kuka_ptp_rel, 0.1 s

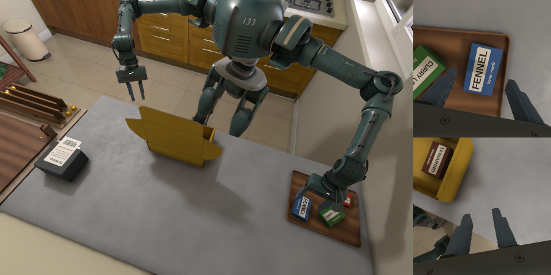R joints 75 57 -79 107 85 -66 -7, 488 -187 146, 23 35 -91, 83 -55 0, 30. L joints 76 92 -95 87 91 -60 5, 374 593 71, 18 3 -98, 17 -98 0, 73. Torso joints 424. Base. Camera 804 383 762, -47 -30 -83, -63 77 8

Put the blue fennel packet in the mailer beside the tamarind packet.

R: PTP_REL {A1 -0.01, A2 0.08, A3 0.01, A4 0.08, A5 0.01, A6 0.03, A7 -0.01}
L: PTP_REL {A1 -1.04, A2 -0.87, A3 -0.67, A4 -0.92, A5 0.29, A6 1.72, A7 -0.10}
